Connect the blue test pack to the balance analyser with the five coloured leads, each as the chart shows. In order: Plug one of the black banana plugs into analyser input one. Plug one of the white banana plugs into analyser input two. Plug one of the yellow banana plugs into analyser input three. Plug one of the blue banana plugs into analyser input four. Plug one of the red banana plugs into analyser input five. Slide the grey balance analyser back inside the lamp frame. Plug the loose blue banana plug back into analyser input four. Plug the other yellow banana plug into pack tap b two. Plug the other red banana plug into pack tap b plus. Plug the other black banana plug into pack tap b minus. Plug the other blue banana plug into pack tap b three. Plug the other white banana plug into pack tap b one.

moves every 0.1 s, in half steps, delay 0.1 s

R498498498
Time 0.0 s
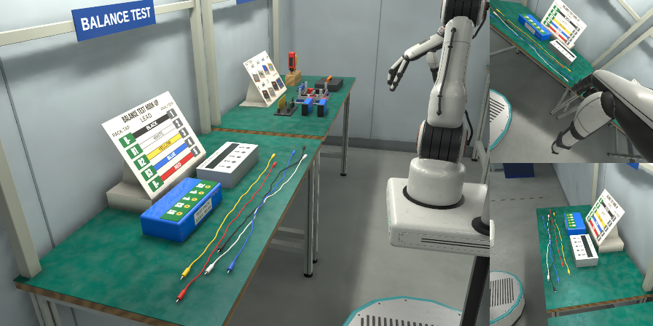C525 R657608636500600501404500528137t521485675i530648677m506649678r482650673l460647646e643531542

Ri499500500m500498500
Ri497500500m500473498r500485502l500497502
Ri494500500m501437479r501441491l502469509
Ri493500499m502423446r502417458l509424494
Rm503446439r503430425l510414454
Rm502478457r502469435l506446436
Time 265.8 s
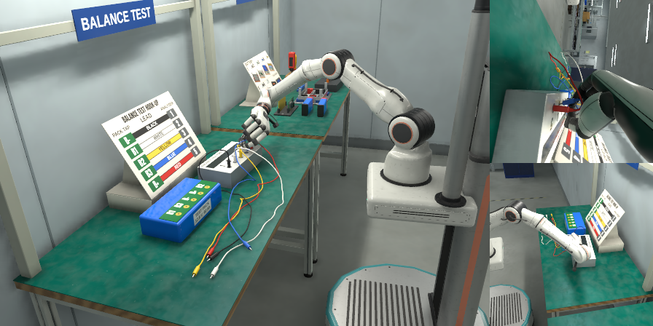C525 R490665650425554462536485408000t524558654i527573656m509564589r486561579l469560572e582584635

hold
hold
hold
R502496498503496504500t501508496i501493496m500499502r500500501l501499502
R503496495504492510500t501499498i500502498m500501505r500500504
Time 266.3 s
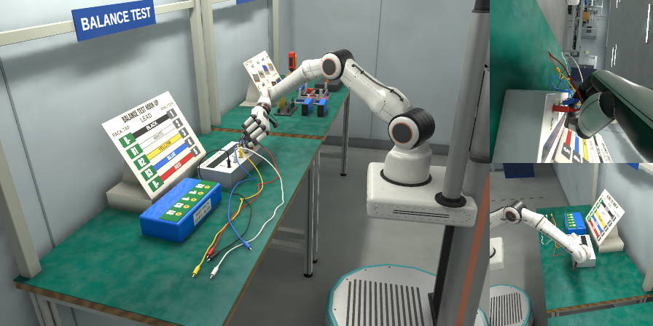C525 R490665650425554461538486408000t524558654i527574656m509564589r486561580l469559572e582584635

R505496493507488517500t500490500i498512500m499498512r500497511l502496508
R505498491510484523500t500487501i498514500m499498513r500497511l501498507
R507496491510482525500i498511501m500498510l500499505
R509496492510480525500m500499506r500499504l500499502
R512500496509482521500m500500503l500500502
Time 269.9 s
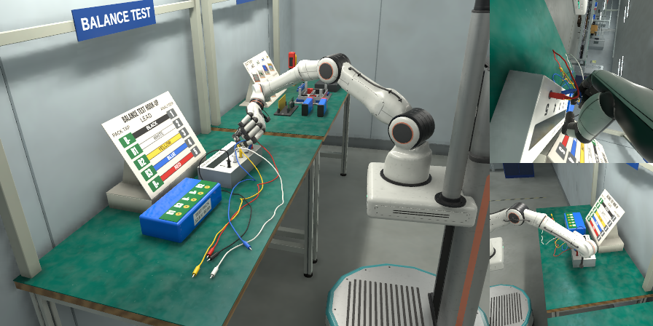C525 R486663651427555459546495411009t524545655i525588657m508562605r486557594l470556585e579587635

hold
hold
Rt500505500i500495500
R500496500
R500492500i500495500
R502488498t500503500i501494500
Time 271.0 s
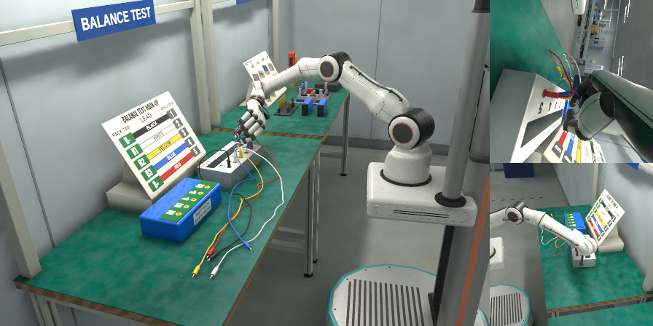C525 R486658651427555459546495411000t524553655i526580657m508562605r486557594l470556585e581584634

R510470496t500500499i500499500m501500500r499500500l501500500
R513468494t500503499i500498499m500500499r500500499l500500499
R515470493t500500501i499502501m500500501r500500501l500500501
R517474493i500499500
R519480493t500500501i500501501m500500501r500500501
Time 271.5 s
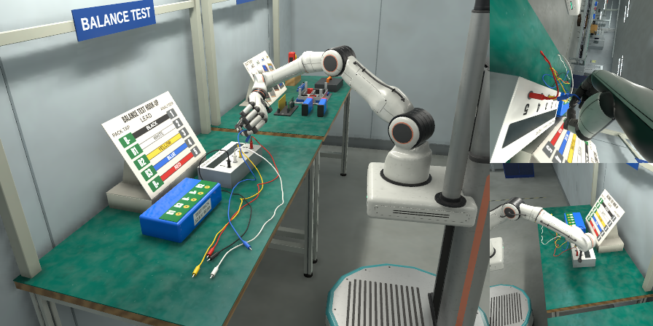C525 R489650650427555460545495411000t524554654i526578656m509562604r486557593l470556584e584578631

R515484493
R511490494
hold
hold
hold
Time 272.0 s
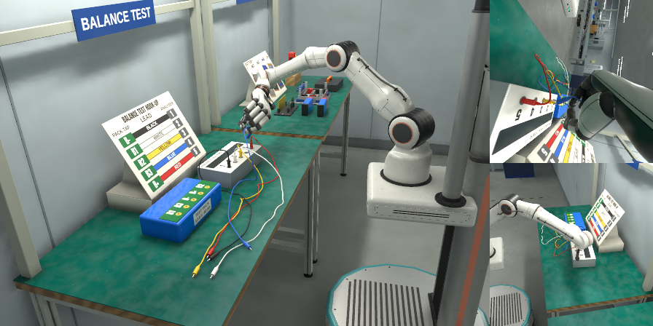C525 R491648649427555459546495411000t524554654i526579657m509562605r486557594l470556584e585576630

hold
R517496493504498497500
R537494488507498493500
R554492483509496491500
R565494477510494488500
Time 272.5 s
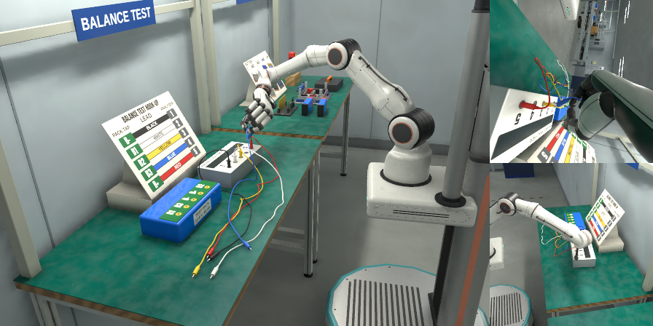C525 R496647647429558461546496411000t524554654i526579657m509562605r486557594l470556584e589570627

R577502473514490484500
R585510474519486477500
R578520481522482470500
R569528491525478466500
R558534505526476463500
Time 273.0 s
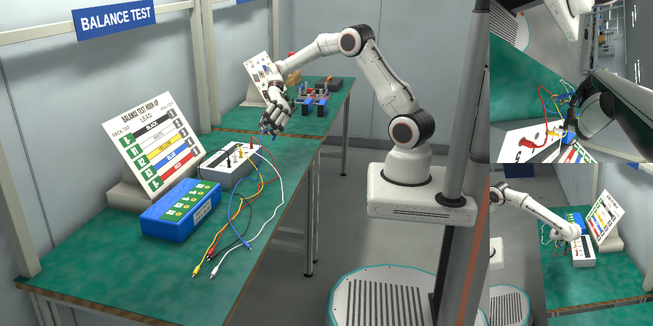C525 R518652642445576465555501417000t524554654i526579657m509562605r486557594l470556584e595560619

R552534520532476460500
R542532532536478460500
R535530539538478459500
R525528543538480461500
R517528542539480463500
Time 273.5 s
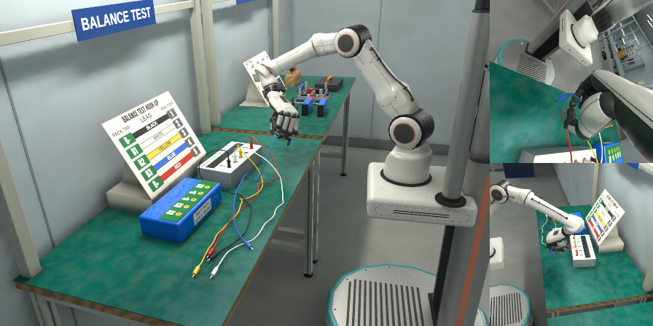C525 R531662651481597485572503430000t524554654i526579657m509562605r486557594l470556584e588562616

R510532537535482468500
R505542530532484471500
R500552522528486475500
R497560517525486480500
R498564511518490485500i499501500
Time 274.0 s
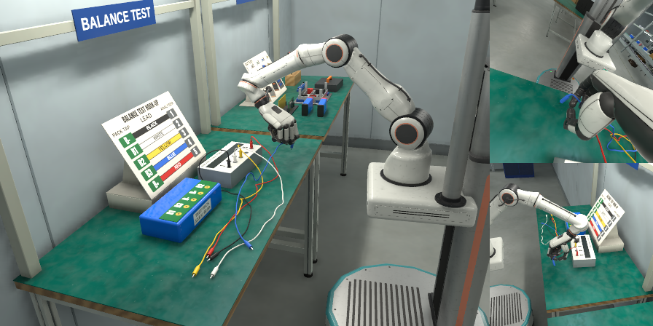C525 R534673661508599512582501442000t524554654i526579657m509562605r486557594l470556584e576571614

R499564504511494492500
R500552500
R502538498
R502518500
hold
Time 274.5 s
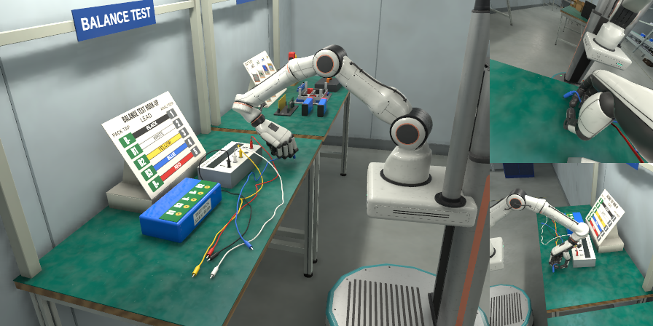C525 R534688662513597519584499446000t524554654i526580657m509562605r486557594l470556584e571577615

hold
hold
hold
R500496500t500494500i499505500
R498492502t500488501i499511500
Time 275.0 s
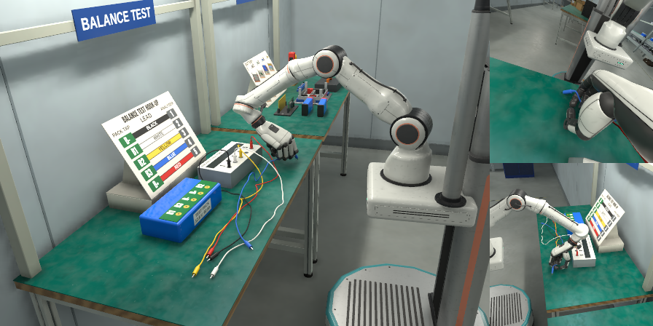C525 R534688662513597519584500446000t524553654i526581657m509562605r486557594l470556584e572577615

R497490505t499484501i498516500
R497492505t499485500i498517500
R497492505t495483509i497517510
R497492505t496485516i497515518
R497492505t499487517
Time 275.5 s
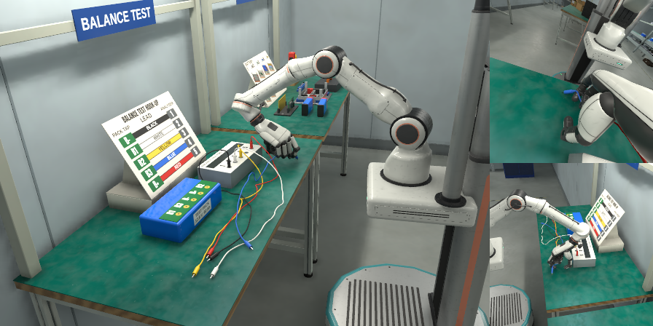C525 R533685664512597519584500446036t520527664i522608668m509562605r486557594l470556584e571577616

R497492505t501491511
R497492505t501497504i500500502
R497492505t500499501
R497494505t500501500
R497494505t500502499
